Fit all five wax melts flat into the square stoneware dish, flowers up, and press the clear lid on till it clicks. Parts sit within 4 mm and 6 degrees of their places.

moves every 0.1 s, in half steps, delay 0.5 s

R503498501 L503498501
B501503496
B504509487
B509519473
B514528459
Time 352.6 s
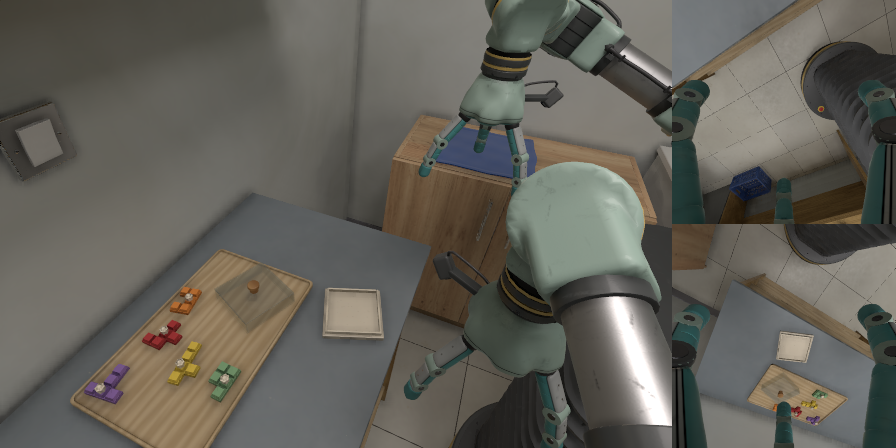C540 R556580384500600500460500408142t500418647i571541647m429541647e601536436 L542603305500600500540500592142t500582647i571459647m429459647e543561237

B519537447
B522544437
B525549429
B528552423
B529553421
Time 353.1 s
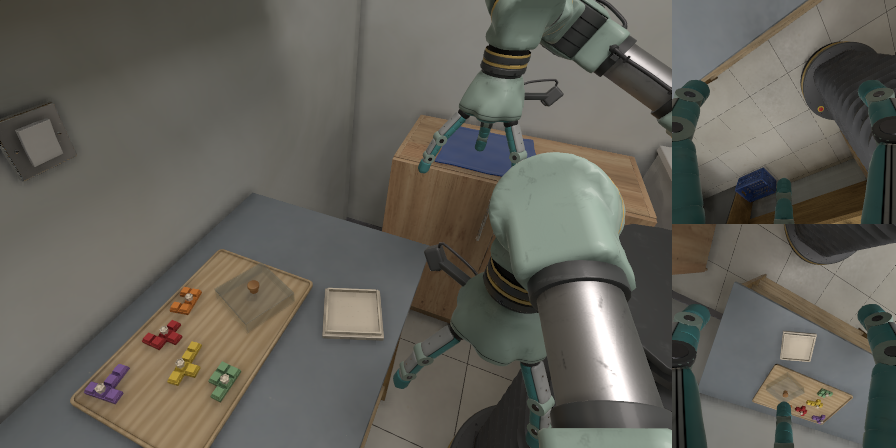C540 R555580387500600500454499411142t500418647i571541647m429541647e603536434 L536603308500600500546500589142t500582647i571459647m429459647e531561240

R504498502 L504496502 B529553421
B527551424
B525548430
B522542438
B518535448
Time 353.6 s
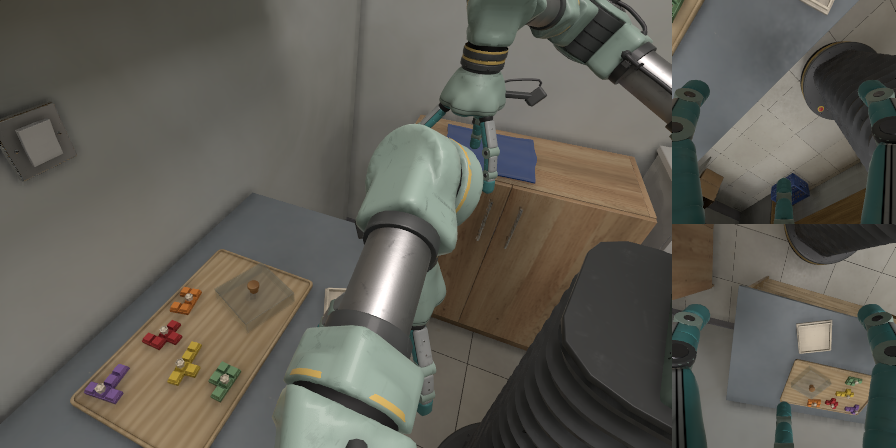C540 R549580392500600500433500426142t500418647i571541647m429541647e609536427 L511603321500600500567500575142t500582647i571459647m429459647e490561257

B513527460
B508518474
B504508488
hold
hold
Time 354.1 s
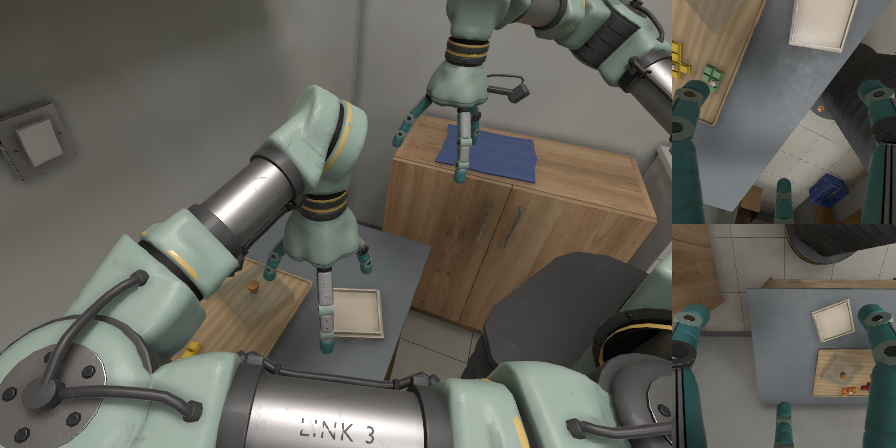C540 R546580400500600500418500443142t500418647i571541647m429541647e613536420 L492603340501600500582500557142t500582647i571459647m429459647e457561283

hold
hold
hold
hold
hold
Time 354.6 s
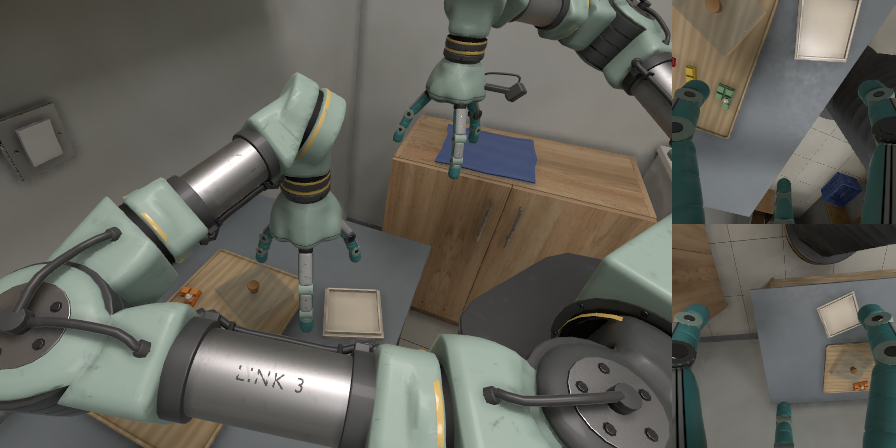C540 R547580401500600500415500448142t500418647i571541647m429541647e614536418 L491603344500600500585500553142t500582647i571459647m429459647e452561289

hold
R518498506 L496496495t500497500i497502500m503502500
R531498516 L486498492t500488500i490506500m510506500
R551498529 L468498485t500488500i490506500m510506500
R570498540 L456498481t500490500i491505500m509505500
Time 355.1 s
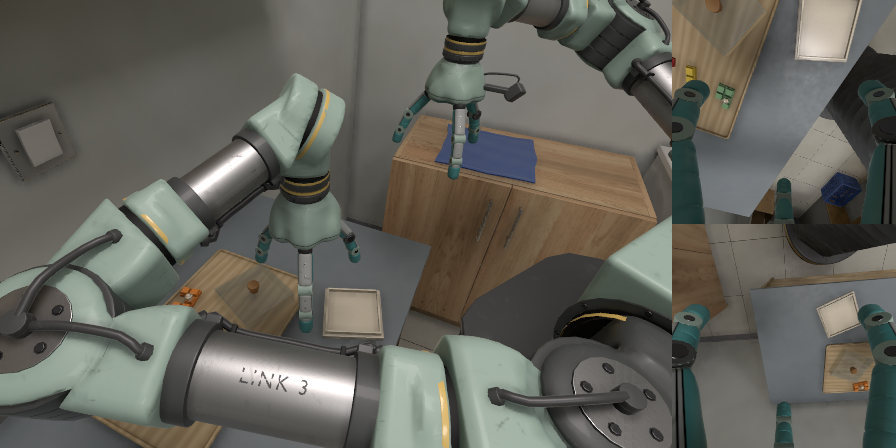C540 R546580401500600500415500447142t500418647i571541647m429541647e613536418 L490603344500600500585500553142t500582647i571459647m429459647e452561288

R584498548 L447496477t500494500i490505500m510505500
R592498554 L444496474t500495500i490505500m510505500
R594498555 L444496474t500495500i491506500m509506500
R594498555 L442498473t500494500i491506500m509506500
R594498555 L442506473t500493500i490506500m510506500
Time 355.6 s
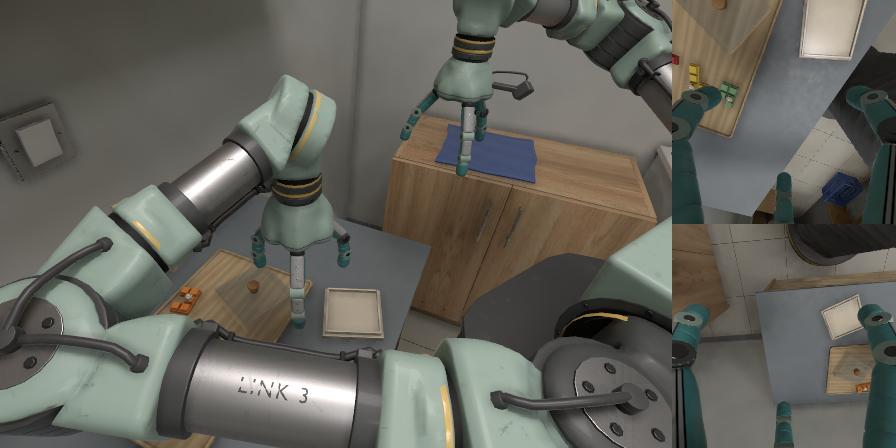C540 R553580406500600500415500447142t500418647i571541647m429541647e621536420 L485603342500600500585500553122t500569647i560465647m440465647e451561283

R592496554 L444514474t500492500i490505500m510505500
R586498552 L449524478t500491500i490506500m510506500
R578498546 L455534480t500491500i490506500m510506500
R561498535 L461544482t500492500i489506500m511506500
R544498524 L465550483t500490500i489506500m511506500
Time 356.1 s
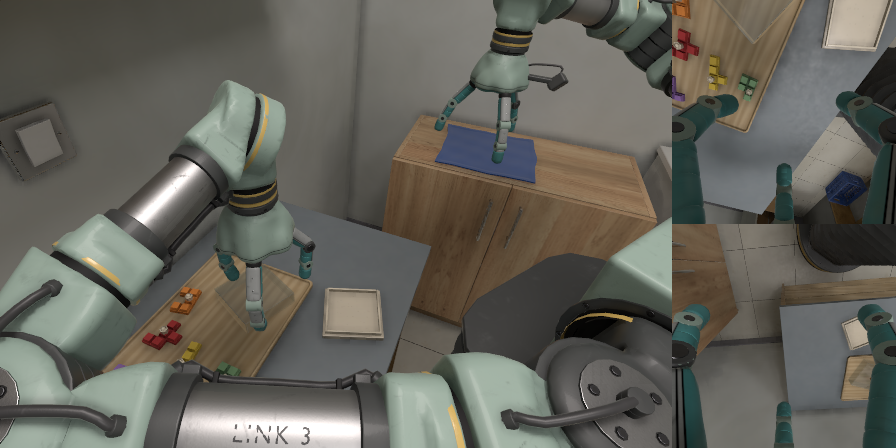C540 R573580418500600500415500447142t500418647i571541647m429541647e641537421 L473603337501600500585500553093t500560647i545474647m455474647e451561272

R523498513 L470554487t500488500i489506500m511506500
L474556488t500488500i489507500m511507500
L480560490t500487500i495503500m505503500
L483560489t500487499i494503499m506503499
L486562492t500487499
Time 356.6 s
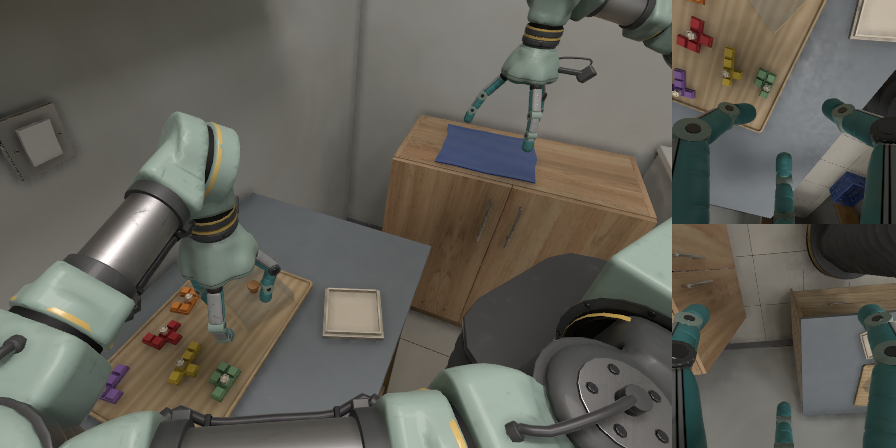C540 R588580427500600500415500447142t500418647i571541647m429541647e656538419 L462611333500600500585500553061t500546647i530483647m470483647e452565264

L488562493t500495498i490506496m510506496
R504498498 L491562495t500498500i499501500m501501500
L494562495t500496499i496503498m504503498
L498558496t500489496i489506494m511506494
L500552497t500501501i501500501m499500501
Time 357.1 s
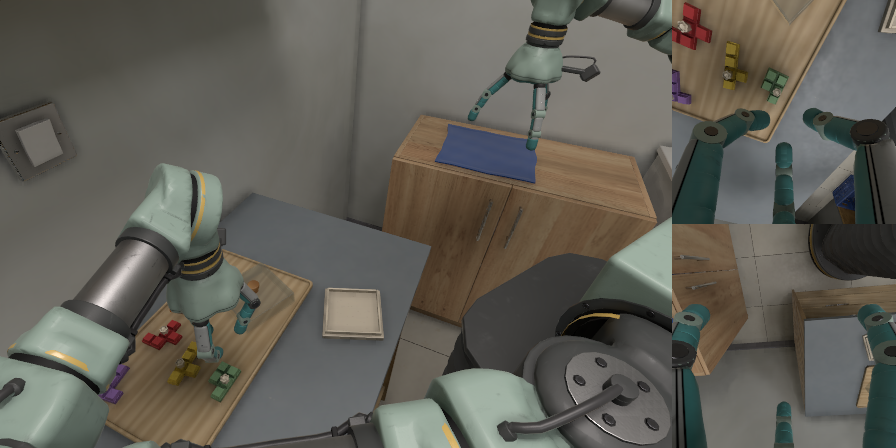C540 R589580428500600500415500447142t500418647i571541647m429541647e657538419 L457625331500600500585500553030t500525646i519489647m481489647e453570261

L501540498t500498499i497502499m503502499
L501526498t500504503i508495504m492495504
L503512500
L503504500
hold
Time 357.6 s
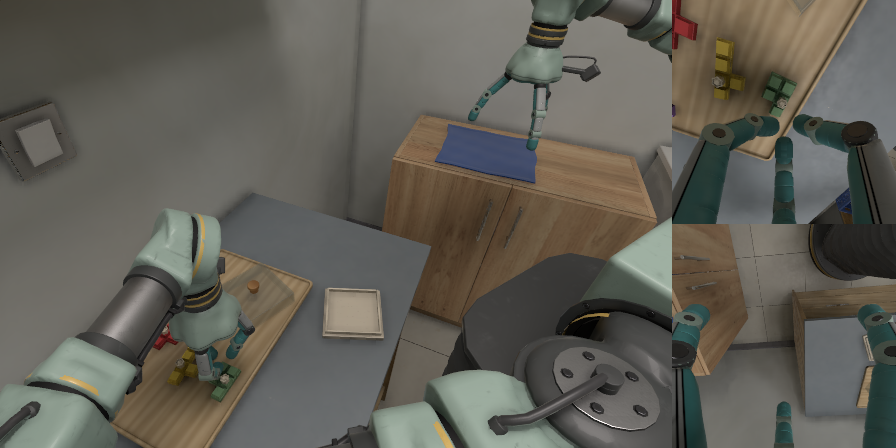C540 R589580428500600500415500447142t500418647i571541647m429541647e657538419 L456638330500600500585500553010t500517644i510495642m490495642e453574260

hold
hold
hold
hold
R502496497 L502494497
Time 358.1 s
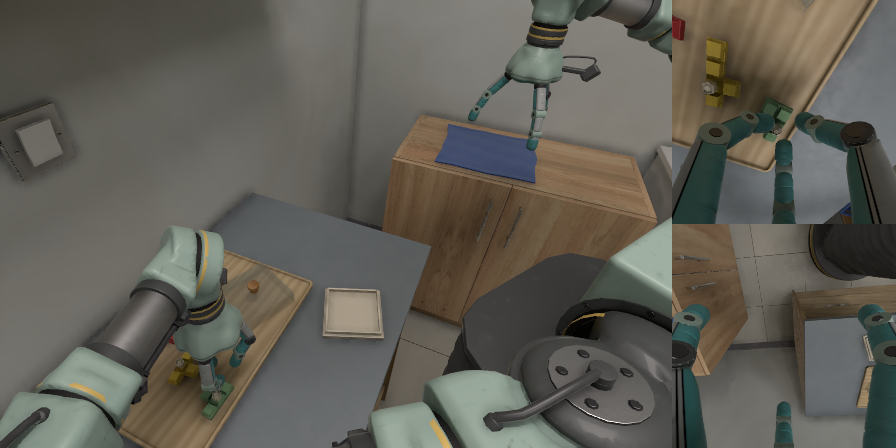C540 R589580428500600500415500447142t500418647i571541647m429541647e657538419 L456642330500600500585500553024t500521647i517490646m483490646e453575260

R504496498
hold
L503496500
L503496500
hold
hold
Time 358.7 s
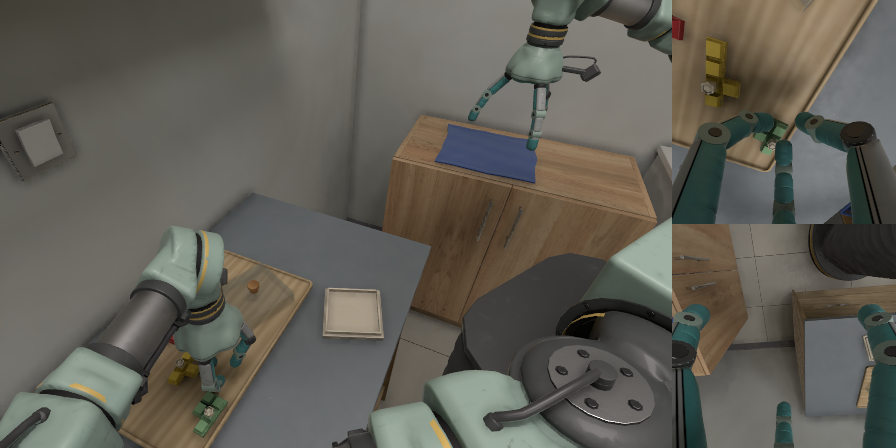C540 R589580428500600500415500447142t500418647i571541647m429541647e657538419 L456642330500600500585500553025t500521647i517490646m483490646e453575260

L494498465
L485500435
L482512422
L486524436502500501500
L492524461
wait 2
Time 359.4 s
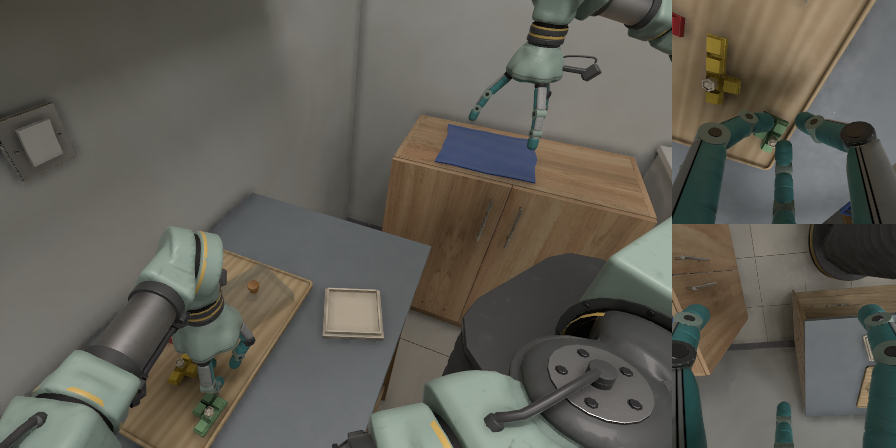C540 R589580428500600500415500447142t500418647i571541647m429541647e657538419 L455642326500600500585500553025t500521647i517490646m483490646e454575255

R503498500
hold
L502498497
L501508498
L501520498
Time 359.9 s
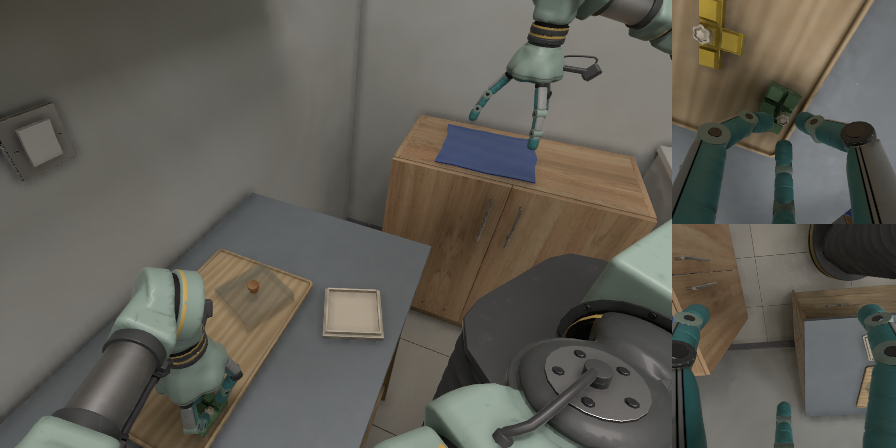C540 R589580428500600500415500447142t500418647i571541647m429541647e657538419 L452646317500600500585500553025t500521647i517490646m483490646e456574248

L500526500
L501522498
L503512500
L504506498
hold
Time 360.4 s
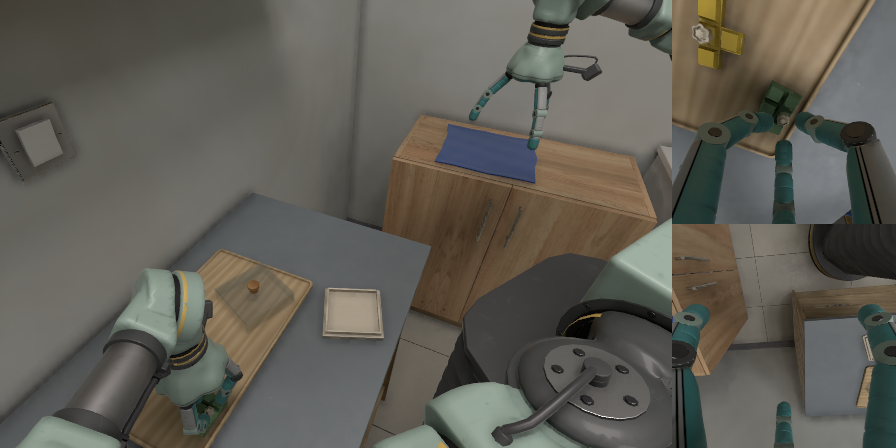C540 R589579428500600500415500447142t500418647i571541647m429541647e657538419 L452647317500600500585500553025t500521647i517490646m483490646e456575248

hold
hold
Lt500494499i496502500m504502500
hold
Lt500495500i496503500m504503500
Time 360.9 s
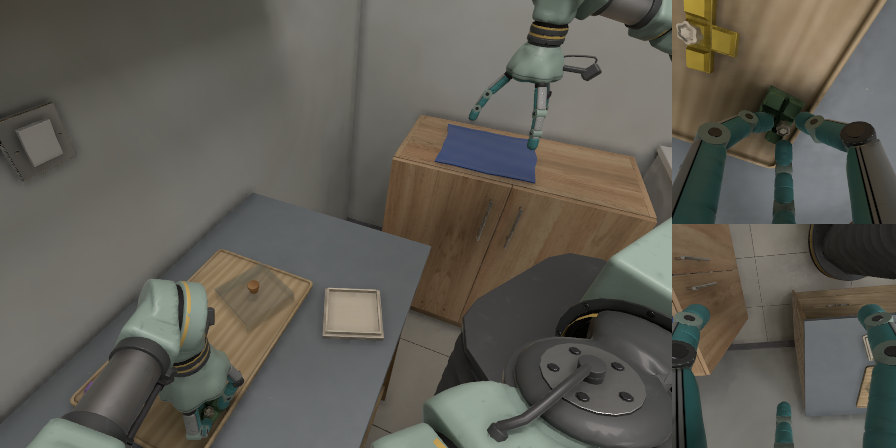C540 R589579428500600500415500447142t500418647i571541647m429541647e657538419 L452651317500600500585500553025t500521647i517490646m483490646e456576248

Lt500496500i496503500m504503500
Lt500496500i496503500m504503500
Lt500496500i496502500m504502500
Lt500499500i498501499m502501499
Lt500496498i494503496m506503496
L501494498t500495497i493504495m507504495
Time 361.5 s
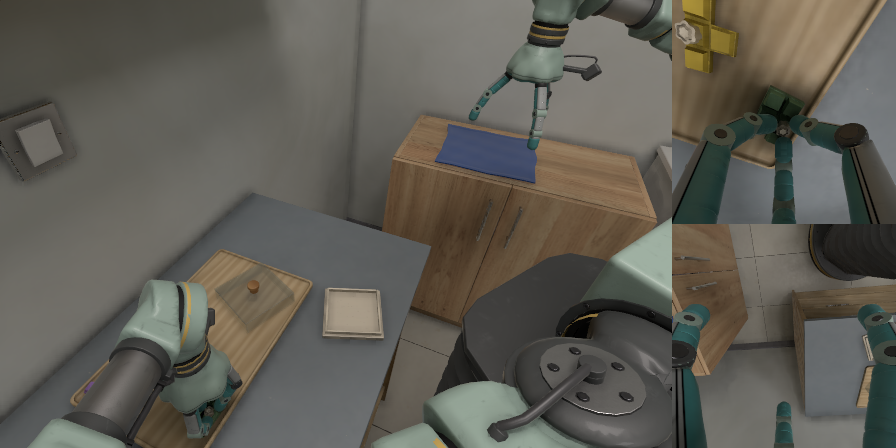C540 R589579428500600500415500447142t500418647i571541647m429541647e657538419 L452651317500600500585500553013t500514646i513493647m487493647e456576248

L501488498i493504496m507504496
L501476498
L503464500m506503497
L503456500
L503456500
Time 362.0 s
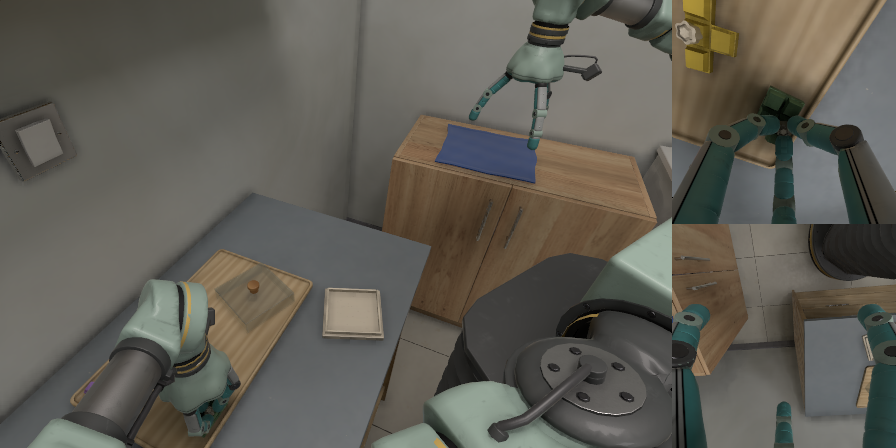C540 R589579428500600500415500447142t500418647i571541647m429541647e657538419 L452651317500600500585500553009t500512646i511494646m489494646e456576248

L503466500
hold
hold
hold
hold
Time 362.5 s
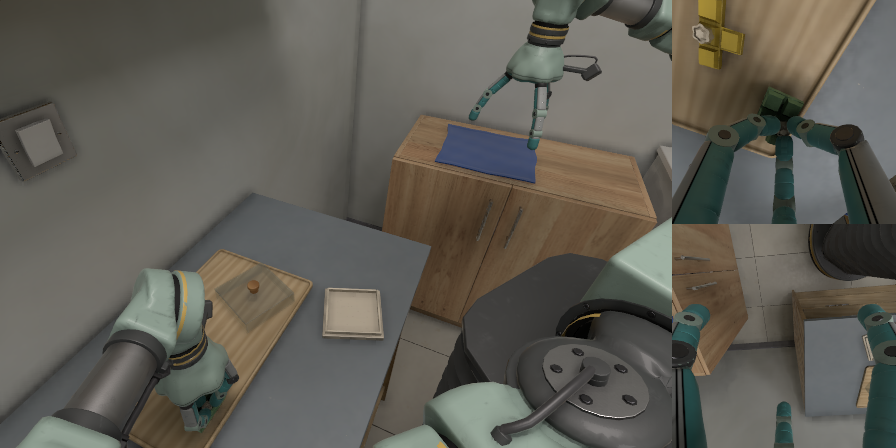C540 R589579428500600500415500447142t500418647i571541647m429541647e657538419 L452644317500600500585500553009t500512646i511494646m489494646e456574247

L511486511500498500500
L526478525500496500500
L551478552500490500500
L573488575500486500500
L594494594500482500500
L603498603500480500500e477516627
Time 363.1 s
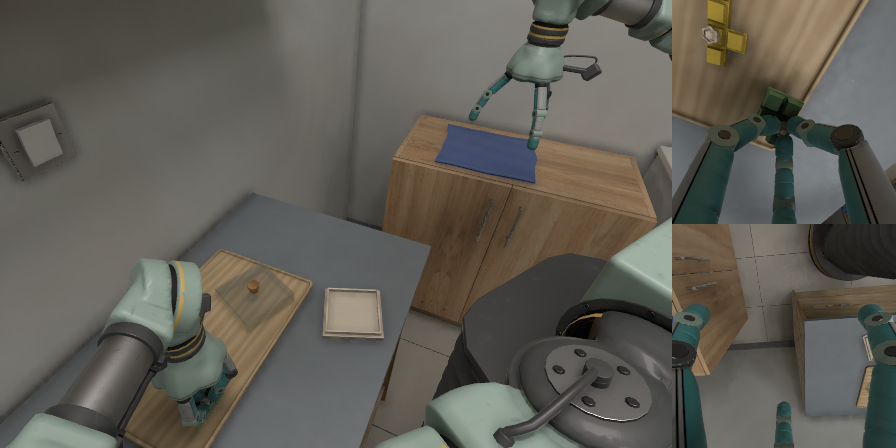C540 R589579428500600500415500447142t500418647i571541647m429541647e657538419 L453642317500600500585500553009t500512646i511494646m489494646e456574247

L606498605502480501500e484516637
L604496607502480501500e494522645
L606496605503480500500e506528649
L606496605501480498500e516526652
L604498604501480498500
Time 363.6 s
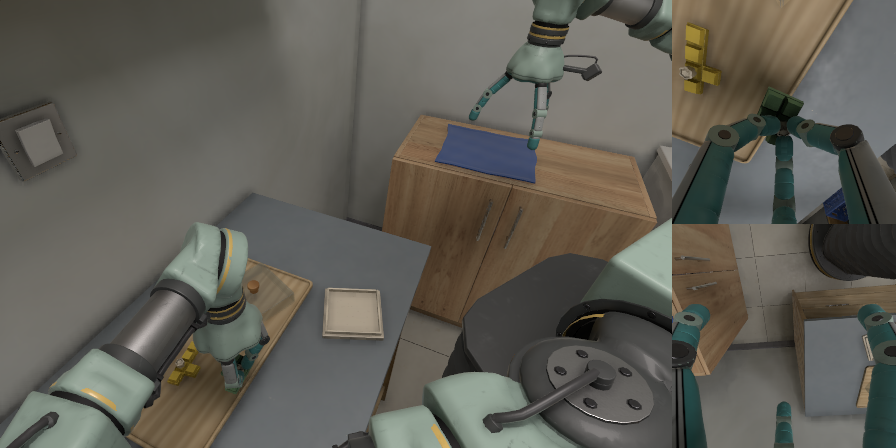C540 R589579428500600500415500447142t500418647i571541647m429541647e657538419 L468640333500600500579500562009t500512646i511494646m489494646e452577265

L603498606503480500500
L596504598503482500500
L584514584503484500500
L558524555
L531530529502494501500
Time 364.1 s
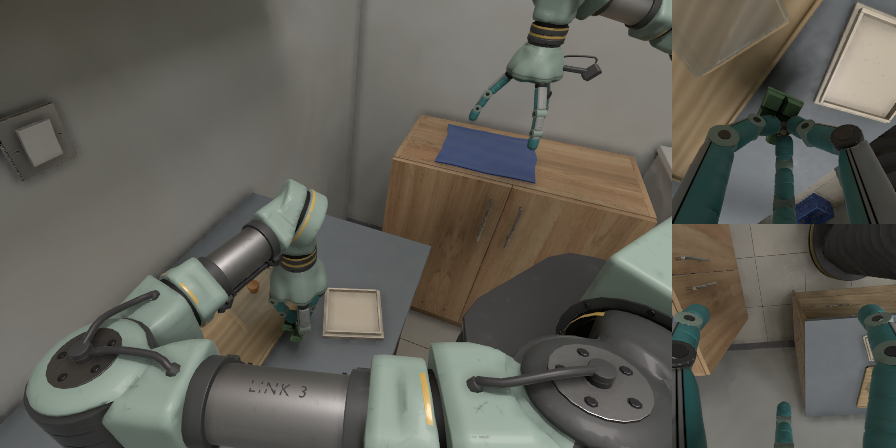C540 R589579428500600500415500447142t500418647i571541647m429541647e657538419 L490640357500600501569500573009t500512646i511494646m489494646e453581296

L511524509
Li495504497m506502497
hold
hold
hold
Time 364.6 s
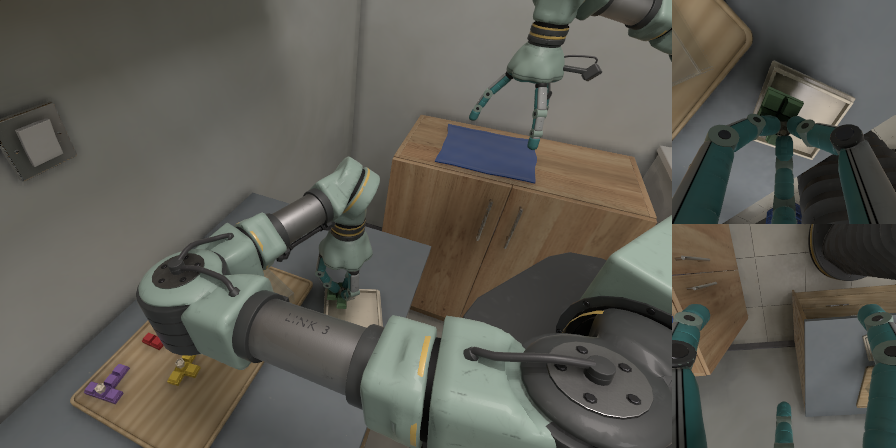C540 R590580428500600500415500447142t500418647i571541647m429541647e657538418 L506643373499600501561499579009t500512646i511494646m489494646e461586318

hold
hold
L498498496
hold
hold
